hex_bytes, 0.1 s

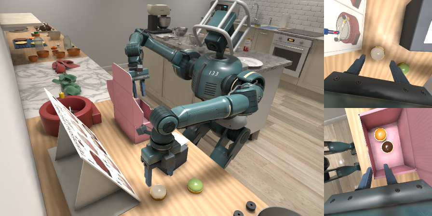R -90 462 941, 15 96 -23, -83 0 -55, 33. L 15 516 480, -1 100 0, 83 1 56, 70. Base. Camera 1476, 2 49 87, 100 -4 0

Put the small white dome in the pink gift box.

800800800800800800B2A7FF7FA8348008008005D7800800800
